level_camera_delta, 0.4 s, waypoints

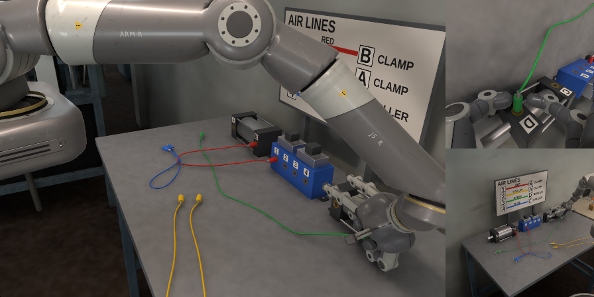R 308 520 653, -7 75 66, -33 -64 69, 21, tips 0 -24 158, 30 122 160, 0 21 160, -30 125 156. Base. Camera 560, 0 43 90, 100 0 0

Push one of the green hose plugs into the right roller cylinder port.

R498501500500500500499t500501500i500501499m500500500r500500501 B500500500
